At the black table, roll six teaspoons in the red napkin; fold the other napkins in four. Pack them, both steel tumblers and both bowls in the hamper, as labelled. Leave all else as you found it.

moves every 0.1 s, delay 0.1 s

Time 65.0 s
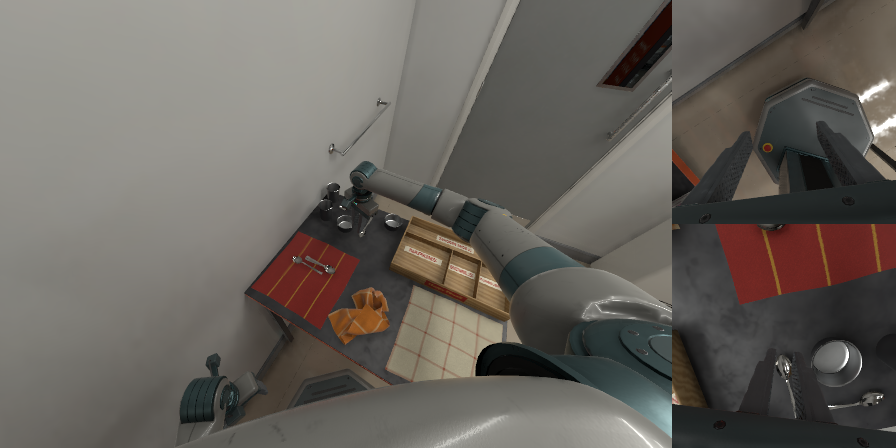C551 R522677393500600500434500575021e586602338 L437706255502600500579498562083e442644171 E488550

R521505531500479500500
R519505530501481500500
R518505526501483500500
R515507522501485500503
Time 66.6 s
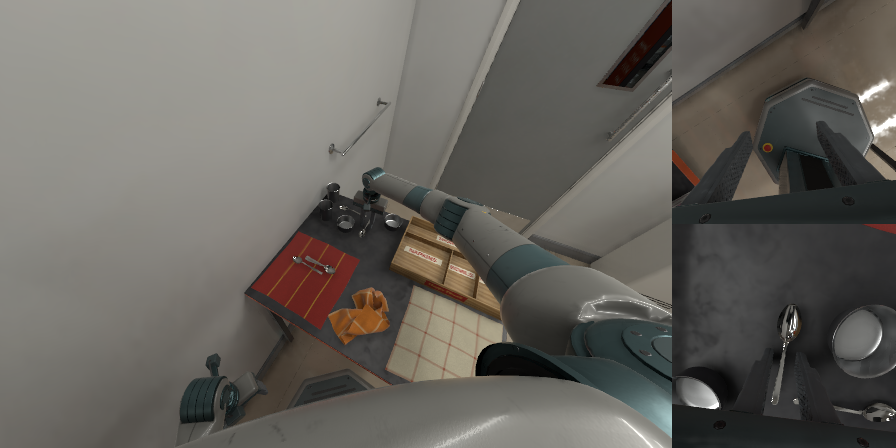C551 R533695410500600500411500545028e576603340 L437706255502600500579498562083e442644170 E488550

R500499499500500500486
R501499499
hold
hold
R500498498500500500486
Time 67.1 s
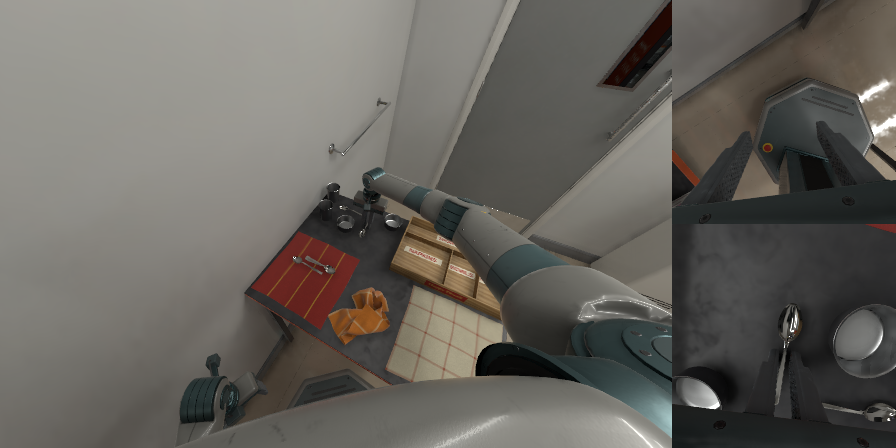C551 R534695410500600500411500545014e576603340 L437706255502600500579498562083e442644170 E488550

hold
R500499498
R501499499
hold
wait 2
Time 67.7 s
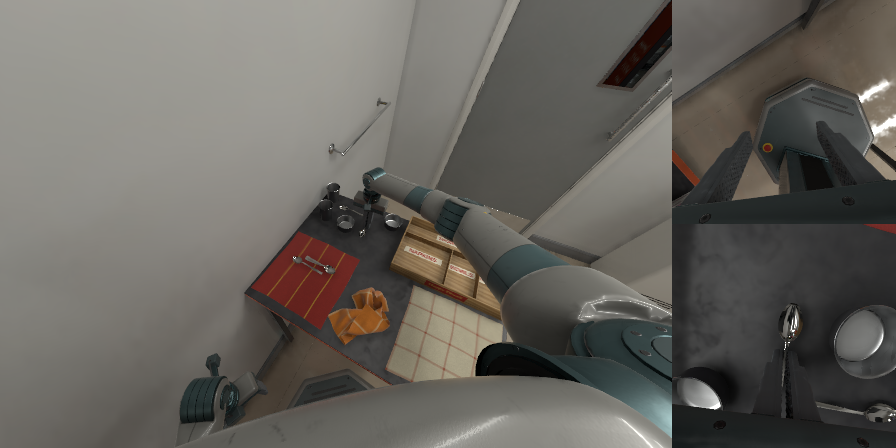C551 R534695410500600500411500545005e576603340 L437706255502600500579498562083e442644170 E488550

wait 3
R499492499
R499485499
R499474499
R499468499
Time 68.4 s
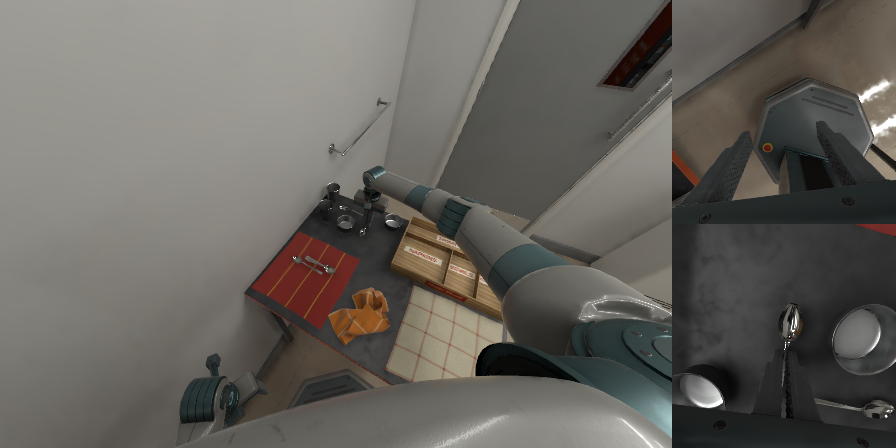C551 R534693410500600500411500545005e577603340 L437706255502600500579498562083e442644170 E488550

R499464498
R499465497500501500500
R496471494500504500500e509487505
R493479491500507500500
